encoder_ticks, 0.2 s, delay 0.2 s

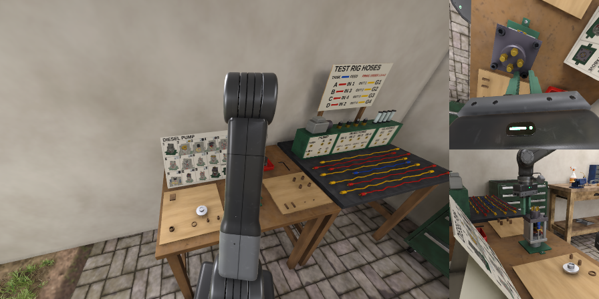R joints -1 32 88 0 60 -135, 532 -57 163, 0 0 -100, 70 72 0, 19. Torso joints 458. Base. Camera -80 11 700, 83 11 -55, 13 -99 0
2037,2408,3054,2050,2729,510,19,458,0,0,2048

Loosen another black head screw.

2036,2408,3053,2049,2731,1091,19,458,0,0,2048
